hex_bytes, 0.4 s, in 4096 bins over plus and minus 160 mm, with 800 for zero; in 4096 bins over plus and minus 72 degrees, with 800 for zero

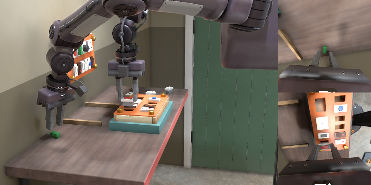R -45 332 1093, 1 100 0, 96 -1 -26, 39. L -269 383 1001, -20 97 13, -56 0 -83, 29. Base. Camera 432, -1 28 96, 100 3 0

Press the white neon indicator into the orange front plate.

7F87FC83080680D7F2FF7800800800800800800BC1800800800
